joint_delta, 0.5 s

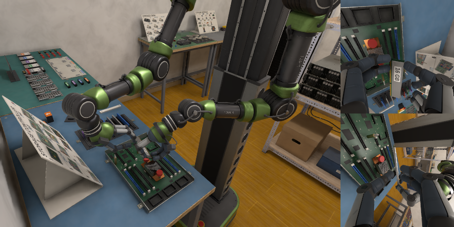R joints -10 30 62 8 -105 -151, 501 -75 170, -78 26 -57, -54 16 82, 14, tips 0 -16 146, 12 15 147, -12 15 147. L joints -33 -12 108 -22 -35 -154, 478 3 131, 37 -14 -92, 87 -29 39, 24, tips 0 20 129, 12 -20 131, -12 -20 131. Torso joints 786. Base. Camera 829 411 702, -61 -55 -57, -71 71 7

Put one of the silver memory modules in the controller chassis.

R493480510493499485499t500500500i500500500m500500500 L501500499501501499485t500497499i500505498m500503498 B500500500
